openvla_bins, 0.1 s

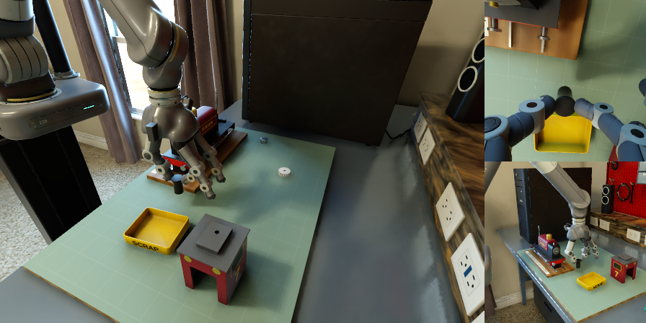R -150 30 587, -2 83 55, 95 18 -24, 21, tips 0 -23 175, 30 95 176, 0 21 177, -30 95 177. Base. Camera 456, 2 -83 -55

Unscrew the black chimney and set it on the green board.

128 134 131 129 131 130 9 128 128 128 128 128 128 128 128 128 128 128 128 128 128 128
